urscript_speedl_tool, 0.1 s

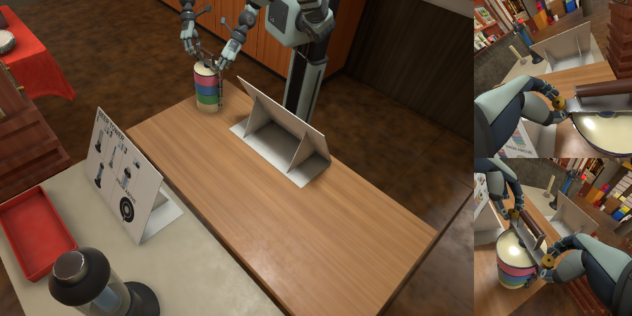R -156 725 1185, 34 93 -14, -37 -1 -93, 32, tips 12 17 104, 20 62 105, 5 62 105, -8 34 55. L -50 728 1075, -37 92 9, 26 1 96, 32, tips 13 -17 105, 20 -62 105, 5 -61 105, -8 -34 55. Base. Camera 979, 2 77 63, 100 -2 0

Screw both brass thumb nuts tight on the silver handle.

speedl(in_tool([-0.004, 0.002, 0.000, 0.59, 0.01, -1.49]), a=5) # right
rq_move(152) # right
set_thumb([0.000, 0.000, 0.000]) # right
set_index([0.000, 0.000, 0.000]) # right
set_middle([0.000, 0.000, 0.000]) # right
set_ring([0.000, 0.000, 0.000]) # right
speedl(in_tool([0.001, 0.005, -0.001, 0.66, -0.02, -1.50]), a=5) # left
rq_move(153) # left
set_thumb([0.000, 0.000, 0.000]) # left
set_index([0.000, 0.000, 0.000]) # left
set_middle([0.000, 0.000, 0.000]) # left
set_ring([0.000, 0.000, 0.000]) # left
set_base([0.000, 0.000, 0.00])
